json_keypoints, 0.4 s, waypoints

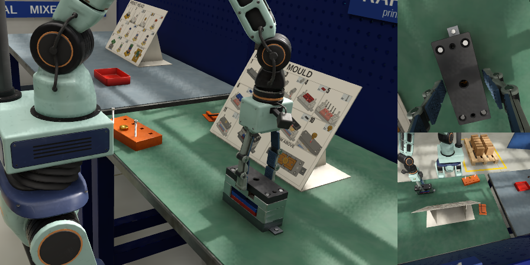R 365 -279 92, 0 0 -100, -100 0 0, 67. Base. Camera -236 -913 548, 52 76 -39, 84 -54 8
{"arm": {"points": [364.5, -278.4, 212.4, 408.4, -278.6, 92.5, 320.9, -278.5, 92.4]}, "base": [0.0, 0.0, 0.000]}

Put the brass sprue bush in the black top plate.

{"arm": {"points": [363.7, -277.7, 223.3, 407.6, -277.7, 103.3, 320.1, -277.9, 103.2]}, "base": [0.1, -0.1, 0.000]}
